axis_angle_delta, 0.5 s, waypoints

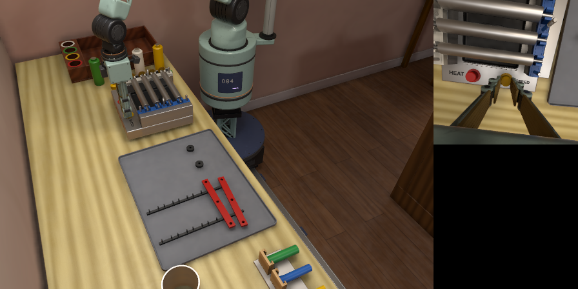R 504 -474 82, 0 0 -100, 96 29 0, 29. Base. Camera 1701 -249 980, -73 8 -68, 11 99 0

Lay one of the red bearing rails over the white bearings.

position: 0.0 0.0 0.7; gripper: 4.4
base: 0.0 0.0 0.0
